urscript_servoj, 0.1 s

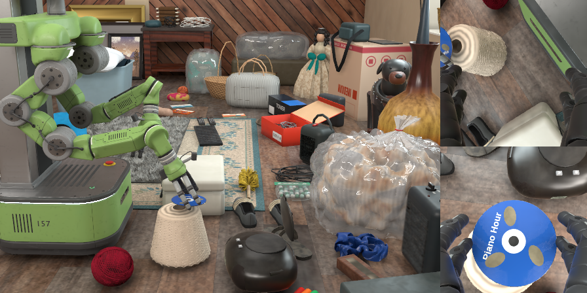R joints -5 -51 85 67 25 -86 111, 498 -161 237, 48 4 -88, 14 -99 3, 113, tips 18 -65 147, 18 64 147, -18 65 147, -18 -66 147. L joints -7 -60 82 96 87 -147 40, 317 56 323, 1 -44 -90, -78 56 -28, 126, tips 18 74 147, 18 -74 147, -18 -74 147, -18 74 147. Torso joints 74. Camera 664 -1821 931, -4 95 -30, 100 4 0
servoj([-0.0896, -0.8963, 1.4867, 1.1730, 0.4319, -1.4991, 1.9424]) # right
rq_move(26) # right
set_thumb([0.018, -0.065, 0.147]) # right
set_index([0.018, 0.064, 0.147]) # right
set_middle([-0.018, 0.065, 0.147]) # right
set_ring([-0.018, -0.066, 0.147]) # right
servoj([-0.1275, -1.0403, 1.4339, 1.6799, 1.5268, -2.5629, 0.7019]) # left
rq_move(0) # left
set_thumb([0.018, 0.074, 0.147]) # left
set_index([0.018, -0.074, 0.147]) # left
set_middle([-0.018, -0.074, 0.147]) # left
set_ring([-0.018, 0.074, 0.147]) # left
set_torso([0.074])

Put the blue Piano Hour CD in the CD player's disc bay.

servoj([0.0058, -0.7425, 1.4299, 1.0729, 0.4734, -1.4276, 1.8081]) # right
set_thumb([0.018, -0.064, 0.146]) # right
set_index([0.018, 0.065, 0.147]) # right
set_middle([-0.018, 0.061, 0.148]) # right
set_ring([-0.018, -0.060, 0.148]) # right
